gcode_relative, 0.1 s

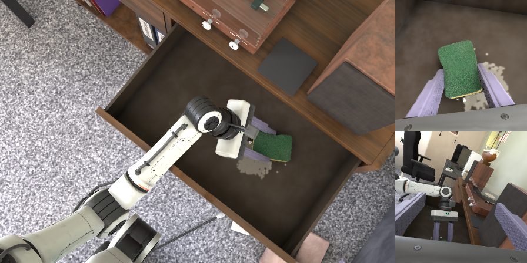R 486 -210 968, 11 99 -7, 96 -8 28, 128. L 562 10 636, 26 -59 -76, -91 -41 0, 58. Camera 352 73 1715, 12 9 -99, 62 -78 1

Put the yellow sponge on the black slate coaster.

T2 G91 G1 X0.0 Y12.1 Z0.0 A0.0 B0.0 C0.0 S57.0
